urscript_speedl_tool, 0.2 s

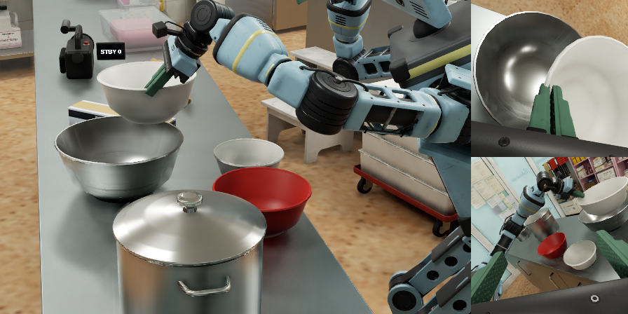R 223 425 2010, -49 7 -87, -81 32 49, 110. L -173 546 1602, -64 77 9, -17 -25 95, 2. Camera 797, 1 40 92, 100 -1 0

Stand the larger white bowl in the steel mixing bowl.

speedl(in_tool([0.000, 0.000, 0.000, 0.00, 0.00, 0.00]), a=5) # right
rq_move(0) # right
speedl(in_tool([0.088, -0.201, 0.099, 0.30, 0.11, -0.34]), a=5) # left
rq_move(254) # left
